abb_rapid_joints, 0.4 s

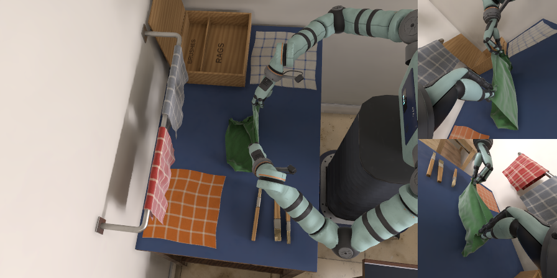R joints 49 42 -36 105 78 -74 25, 525 -83 129, 8 11 -99, 63 76 14, 0, tips 10 38 105, 19 41 105, 1 43 107. L joints 39 34 -18 100 -135 81 136, 527 105 130, 7 -27 -96, -51 82 -26, 0, tips 15 -42 104, 20 -49 107, 3 -36 103. Torso joints 236. Base. Camera 519 560 1364, 13 -37 -92, -99 -12 -9
T_ROB_R: MoveAbsJ [48.8,42.0,-36.1,105.3,78.3,-74.0,24.5], vmax, fine, tool0;
T_ROB_R: g_MoveTo 0.0;
T_ROB_R: Set_thumb [9.8,38.0,104.8];
T_ROB_R: Set_index [19.3,40.6,105.1];
T_ROB_R: Set_middle [1.2,43.2,107.0];
T_ROB_L: MoveAbsJ [39.2,33.5,-17.9,100.0,-134.7,80.7,136.0], vmax, fine, tool0;
T_ROB_L: g_MoveTo 0.0;
T_ROB_L: Set_thumb [14.6,-41.8,103.6];
T_ROB_L: Set_index [20.5,-48.9,107.3];
T_ROB_L: Set_middle [3.4,-35.9,103.5];
Set_torso [236.2];
Set_base [0.0,0.0,0.0];

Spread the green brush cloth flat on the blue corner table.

T_ROB_R: MoveAbsJ [40.0,42.6,-37.7,112.9,69.8,-71.2,27.1], vmax, fine, tool0;
T_ROB_R: Set_thumb [14.7,56.9,97.3];
T_ROB_R: Set_index [16.2,28.6,99.4];
T_ROB_R: Set_middle [3.7,33.5,102.1];
T_ROB_L: MoveAbsJ [29.3,33.4,-18.8,107.3,-137.0,77.3,136.7], vmax, fine, tool0;
T_ROB_L: Set_thumb [14.7,-53.0,98.4];
T_ROB_L: Set_index [16.0,-28.3,99.3];
T_ROB_L: Set_middle [4.1,-34.3,102.9];
Set_base [0.0,0.1,0.0];
